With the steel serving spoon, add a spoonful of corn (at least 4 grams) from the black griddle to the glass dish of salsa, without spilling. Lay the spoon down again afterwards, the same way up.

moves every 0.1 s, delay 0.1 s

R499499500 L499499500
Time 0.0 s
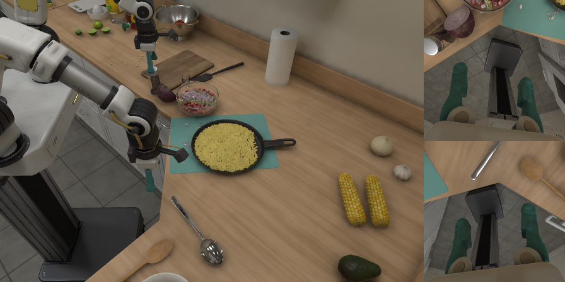C546 R462657370500600500502500400072e396562377 L447646484500600500502500400072e379555476

R501500499500501499500 L498499504
R504501497499503498500 L496499510500499500500
R510503494497507495500 L492500521500497500500
R517505491495511492500 L488500533500496500500
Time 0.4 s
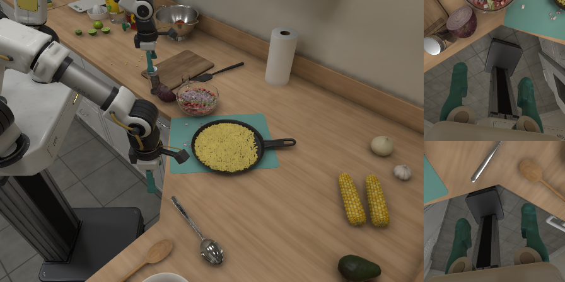C546 R464658369501600499499499400072e397562377 L446646486500600500502500400072e379555476

R521509488494514490500 L485499543500495500500
R523511487493515489500 L484499548500494500500
R522514488493516489500 L484499549500494500500
R522515488493516489500 L484499549500494500500
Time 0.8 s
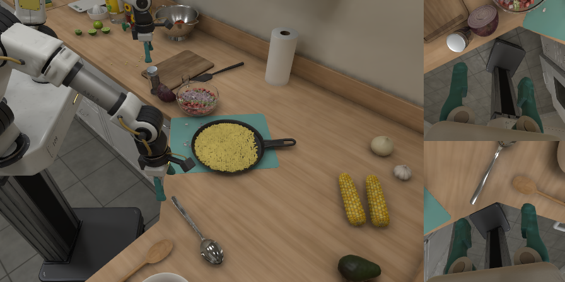C546 R472662365513599490480492402072e401565378 L441646503500600499510499400072e377555478

R520518489493516489500 L483499548501494500500
R519520489493516488460 L483500548501494500500
R517521489493517488460 L484500546501494500500
R516522490493517488460 L486499541500495500500
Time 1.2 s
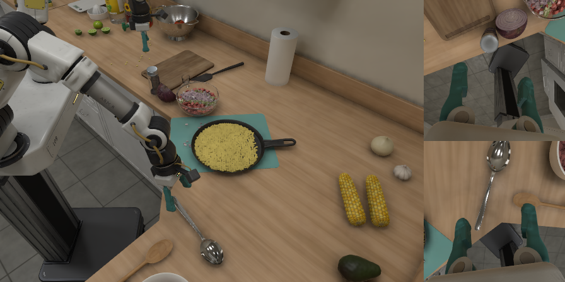C546 R480669360523595477458489410072e407570383 L435646522500600500518500402072e378555482

R514523491493516488500 L489499531500496500500
R513523491493516488463 L492499521
R511524490493516489500 L495499511501499500500
R510525490493516489500
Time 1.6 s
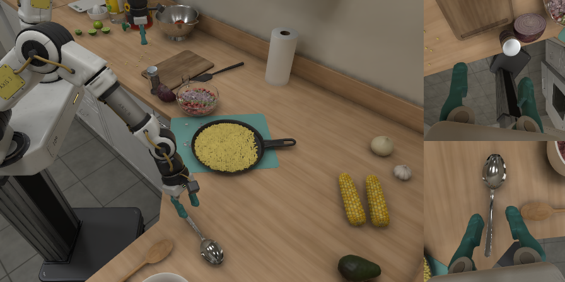C546 R486679357530588463438489423032e415578392 L431646533500600499522499402072e380557486

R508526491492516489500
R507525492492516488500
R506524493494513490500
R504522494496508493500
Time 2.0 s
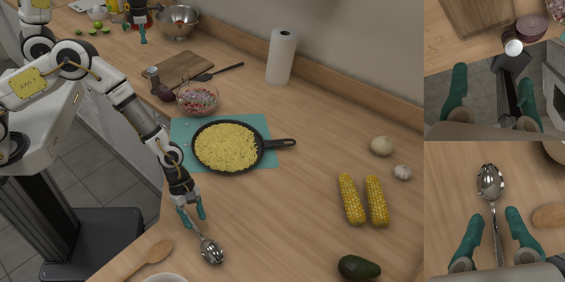C546 R490689353532580449421493439031e421592405 L431646534500600500522500402072e381557486

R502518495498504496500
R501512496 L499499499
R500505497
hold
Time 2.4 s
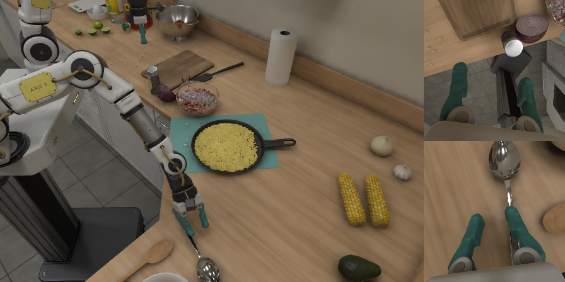C546 R491695352533577445418495443031e423602409 L431646534500600500522500402072e381557486

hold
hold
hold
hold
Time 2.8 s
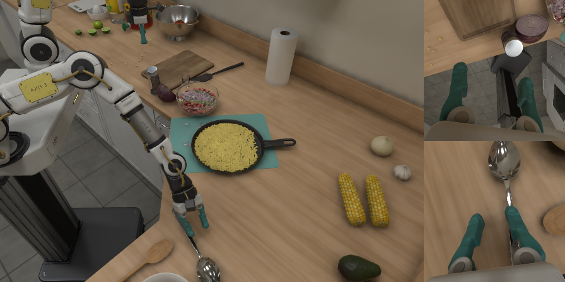C546 R491695352533577445418495443031e423603409 L431646534500600500522500402072e381557486

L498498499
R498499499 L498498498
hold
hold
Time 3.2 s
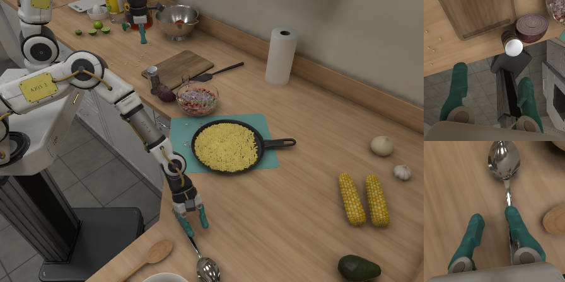C546 R491695352533577445418495443031e423603409 L431646534500600500522500402072e380557486

hold
R499496496500501500500
R498492490500503500500
R497492480500505500500
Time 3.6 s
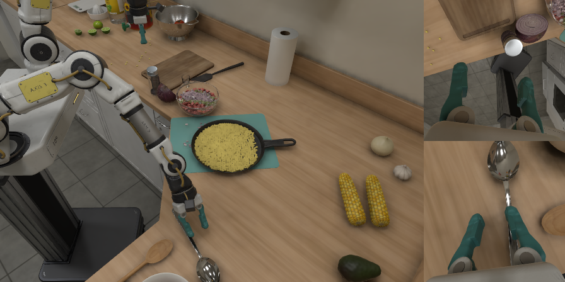C546 R491695351533577445417495444031e423602409 L431646534500600500522500402072e380557486

R496495473500505500500
R496500472500505500500
R496504477500504500500
R497505486
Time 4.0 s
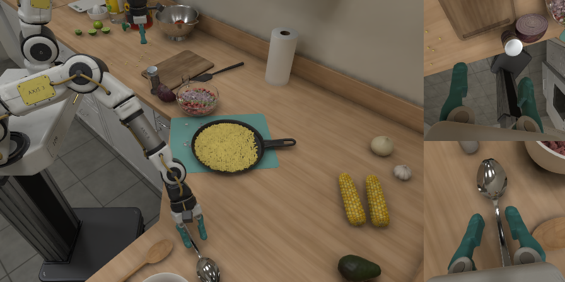C546 R490694341529577443414495450031e425602404 L431646534500600500522500402072e380557486

R498505493
hold
hold
hold
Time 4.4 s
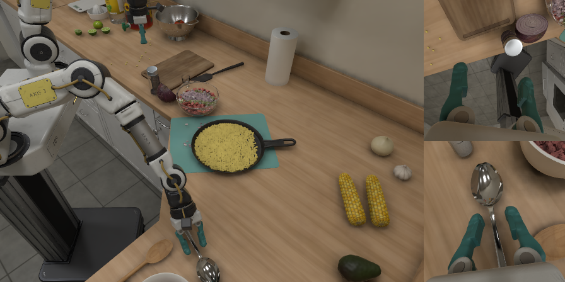C546 R489695339528577442413495451031e426604402 L431646534500600500522500402072e380557486

hold
R500501500
R500503500500501500500
R500505499
R500505499
R500505499
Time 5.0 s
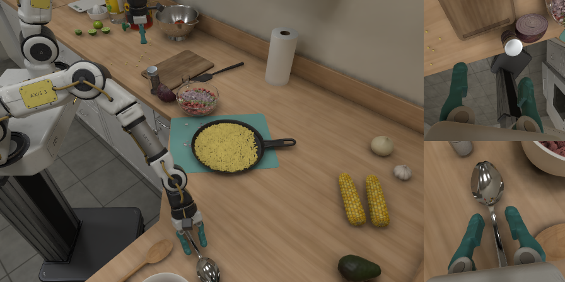C546 R490697339527577442413494451031e426605402 L431646534500600500522500402072e380557486

R501505499
R501505499
R500505499
R500505500
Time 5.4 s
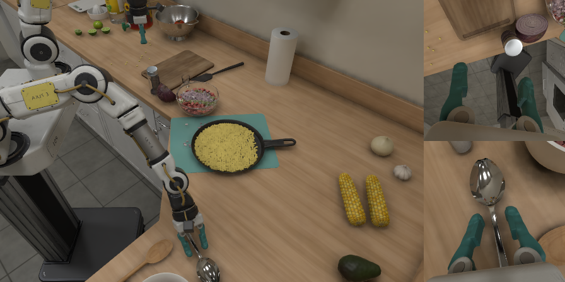C546 R490699339527577442413494451031e427607401 L431646534500600500522500402072e380557486

R501504500
R500504500
R499505499
R499506499
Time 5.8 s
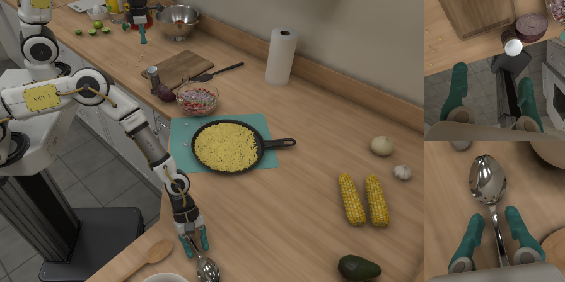C546 R491701339527577442413494451031e427609401 L431646534500600500522500402072e380557486

R499506499
R499505500
R499505500
R499505500
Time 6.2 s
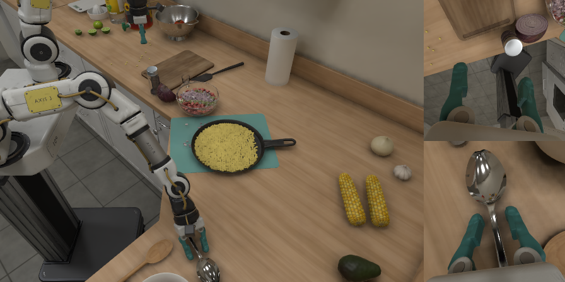C546 R491704339527577442413494451031e428611401 L431646534500600500522500402072e380557486

R499499500
hold
hold
hold
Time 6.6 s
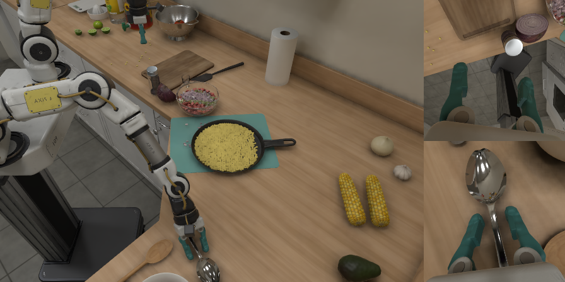C546 R491704339528577442413495451031e428612401 L431646534500600500522500403072e380557486

hold
hold
R498496499
R498494499500500500469
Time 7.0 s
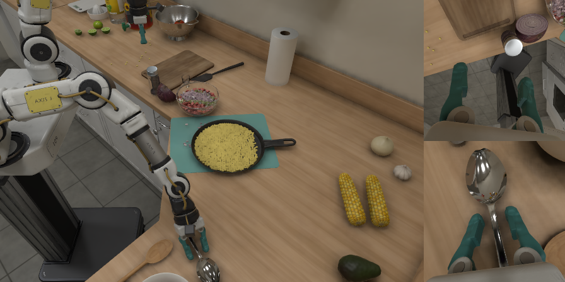C546 R491704339528577442413495451031e428611401 L431646534500600500522500403072e380557486

R498494499
hold
hold
hold
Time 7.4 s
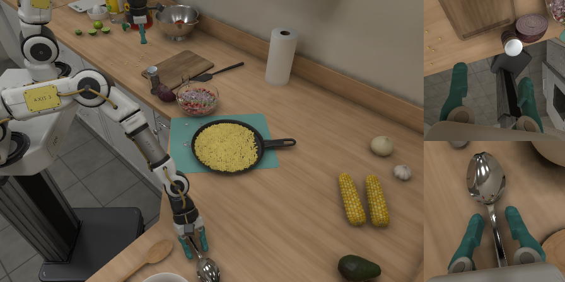C546 R491702339528577442413494451030e427610401 L431646534500600500522500402072e380557486

hold
hold
hold
R499495501500500499500
R499491504501499498500
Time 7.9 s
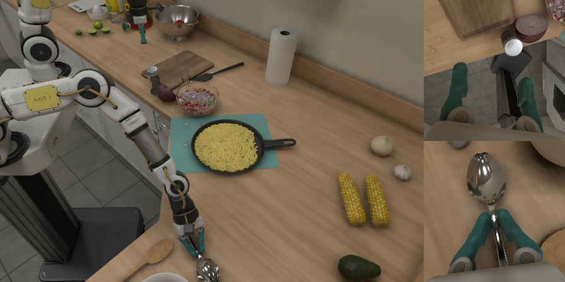C546 R491702339527577442413494451007e427610401 L431646534500600500522500402072e380557486

R499484511503497497500
R499479519506495496500
R499478529508493494500
R500481536510492493500
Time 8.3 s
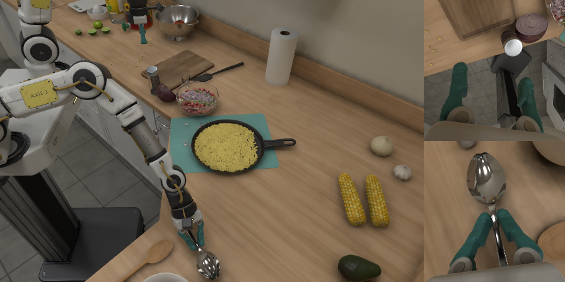C546 R491697343532578446415500448007e426603403 L431646534500600500522500402072e380557486

R500485541512491492500
R501487543513490492500
R501488545513490492500
R502489548514490493500
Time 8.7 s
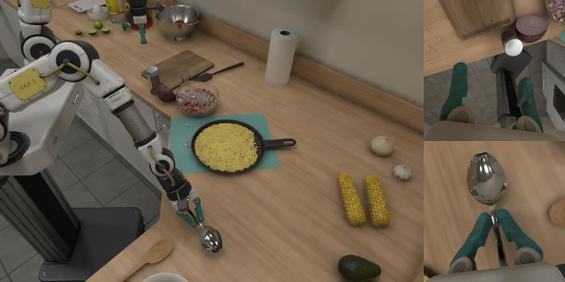C546 R491691358546580462422516440007e421591403 L431646534500600500522500402072e380557486

R502490550515490493500
R502491552515490493500
R502493553515491494500
R502495555516491495500
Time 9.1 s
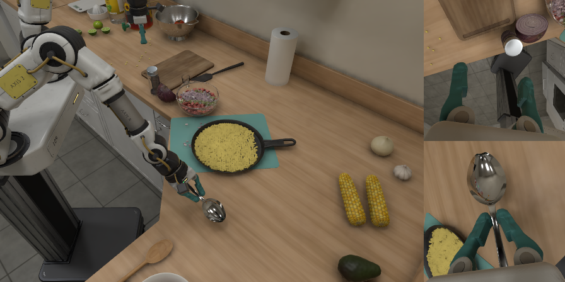C546 R492687377557580484433535435007e417582399 L431646534500600500522500402072e380557486

R503495555516491496500
R503495555515492496500
R504494555515492496500e503502493
R503495554514493497500e504505495
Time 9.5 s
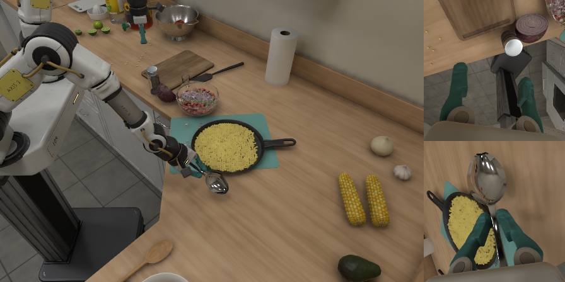C546 R493685398562578506442551436007e416580394 L431646534500600500522500402072e380557486

R503495553514493498500e506507494
R504495552513494498500e507509493
R504495550513494499500e509511494
R504496550513494499500
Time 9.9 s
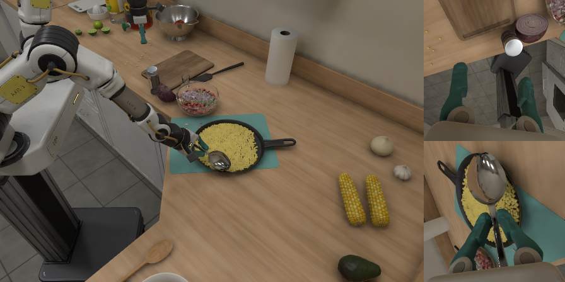C546 R494684419563573525450564441007e418582393 L431646534500600500522500402072e380557486

R504495549513494499500
R504495549513495499500
R504495547513495500500
R504497546513495501500
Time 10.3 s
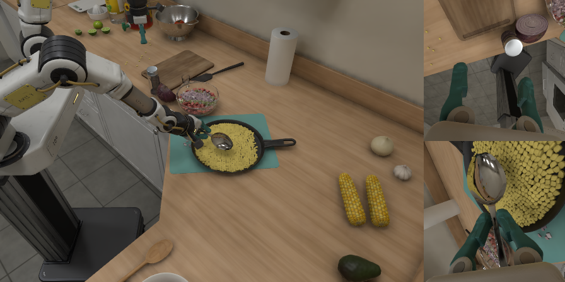C546 R496683439561567541454573449007e421587392 L431646534500600500522500402072e380556486

R504499544512495501500
R504502540511496501500
R503503533510496501500
R502504525508497501500
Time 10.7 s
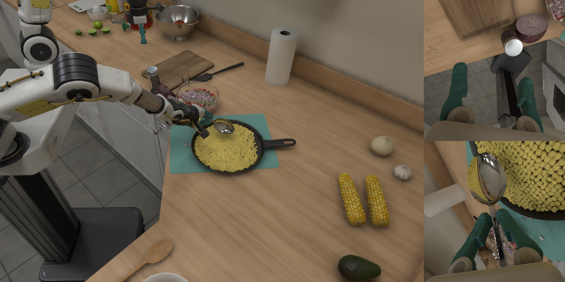C546 R498683456557561555456579458007e426597390 L431646534500600500522500402072e380556486

R501503516506498501500
R500502509504499500500
R500500503
R499499500501500500500
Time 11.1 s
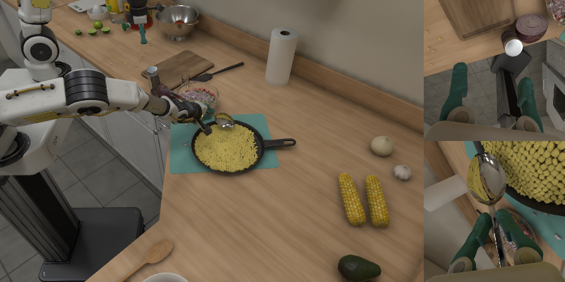C546 R499685464554557562456582463007e428604389 L431646534500600500522500402072e380556486

hold
hold
R499499499
R499500500
R499504501
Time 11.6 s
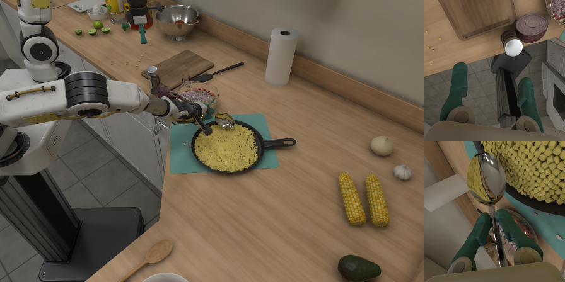C546 R499685464554557562456582464007e428605389 L431646534500600500522500402072e380556486

R499508501
R500513499
R499512496
R499509491
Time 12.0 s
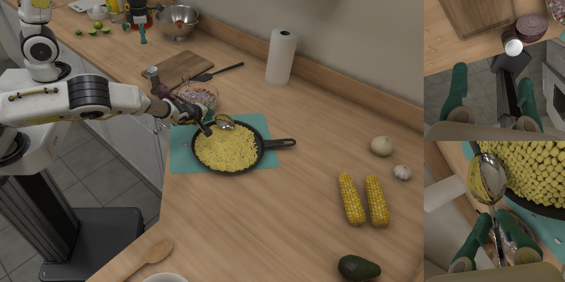C546 R499688465554557562456582463007e429608390 L431646534500600500522500402072e380556486

R499504488
R499502486499499500500
R498502485498499501500
R499501484497499501500
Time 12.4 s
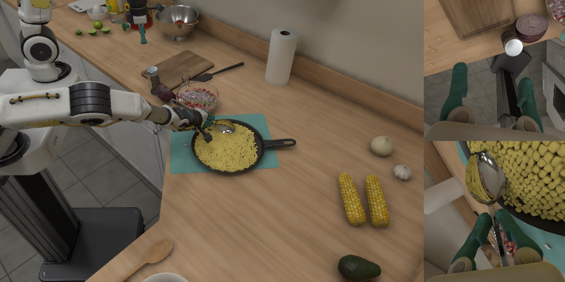C546 R499691461554557562456582463007e430610386 L431646534500600500522500402072e380556486

R499500482497499500500
R499499481496498500500
R499499479496498501500
R499499479495497501500
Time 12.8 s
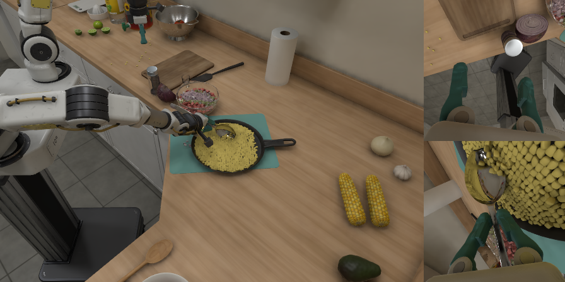C546 R499691455553560560456580459007e429609382 L431646534500600500522500402072e380556486

R499500477495497500500
R499501476494497499500
R499501476494497499500
R499501475493497499500
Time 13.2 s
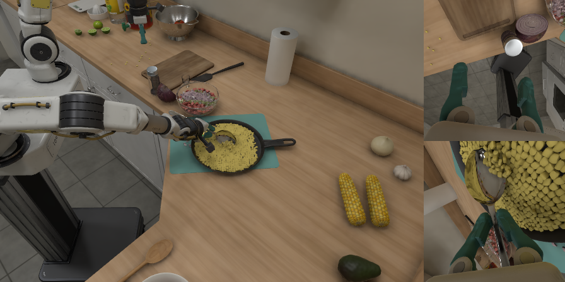C546 R499692446550564558458577452007e429608375 L431646534500600500522500402072e380556486

R498501475493498499500
R498501475494498499500
R499501476495498499500
R499500476496498499500
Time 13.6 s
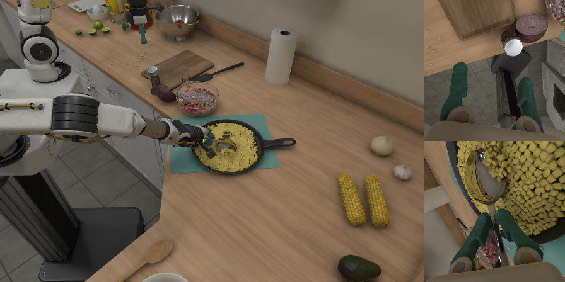C546 R499693437550568553461573443007e427606370 L431646534500600500522500402072e380556486

R499501476494498499500
R499501477491497498500
R498503481487495498500
R498504486483494498500
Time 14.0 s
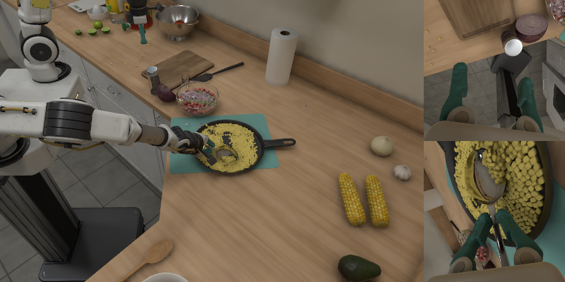C546 R499693428549572549464568436007e426605366 L431646533500600500522500402072e380556486

R498504491481494498500
R498503494480494498500
R498502495480494498500
R498501496480494497500e498489538
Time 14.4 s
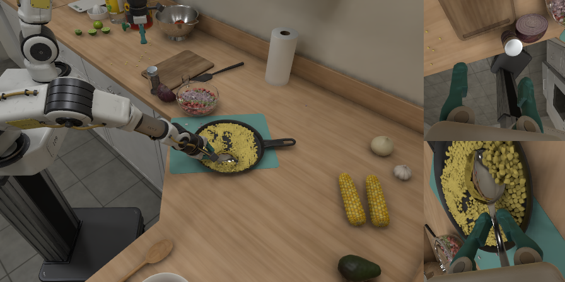C546 R499695423548580535472552419007e426598376 L431646534500600500522500402072e380556486

R499501497481494497500e497492537
R498500497481494497500
R499499498481494496500
R498499499480494496500
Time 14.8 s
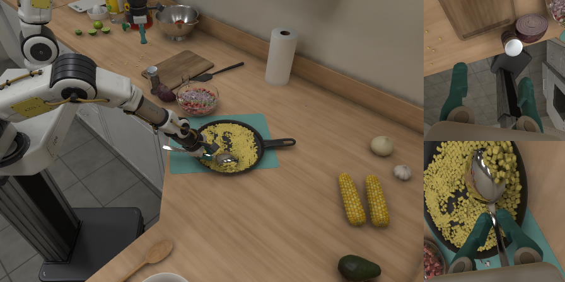C546 R499696422548586518481530407007e425594390 L431646534500600500522500402072e380556486

R499498500480494495500
R499496500481495494500
R499496501481495493500e486504540
R498495502481495493500e485507538
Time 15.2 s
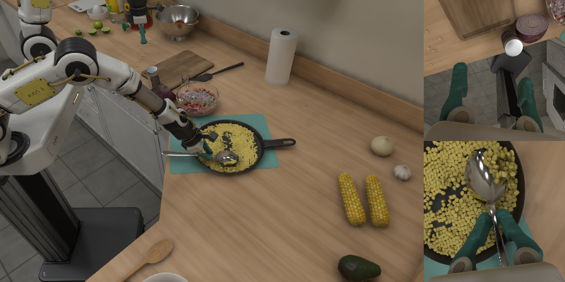C546 R499696422553585500490506401007e421593406 L431646534500600500522500402072e380556486

R498494502481495493500e485508534
R499493503481495493500e486509530
R499492504481495494500
R499490505480495494500
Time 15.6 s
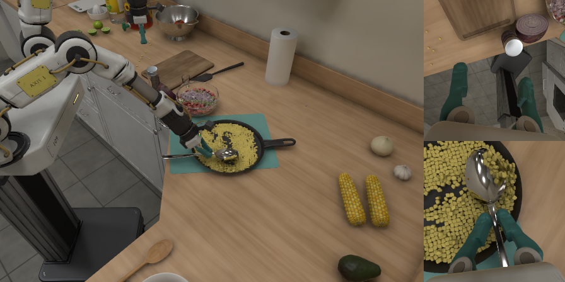C546 R498694423561578483497481402007e415596419 L431646534500600500522500402072e380557486

R499490505481495494500
R499490506484495495500
R499491505487496496500
R498494503491497498500
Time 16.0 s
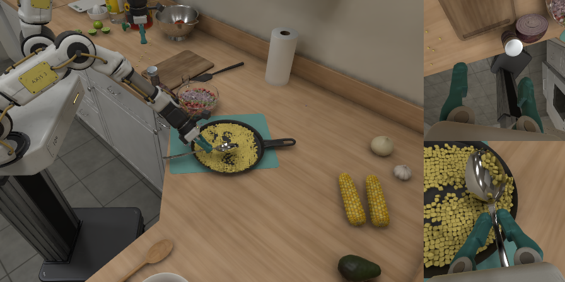C546 R499691425568567470501458409007e411599426 L431646534500600500522500402072e380557486

R499496501495498498500
hold
hold
hold
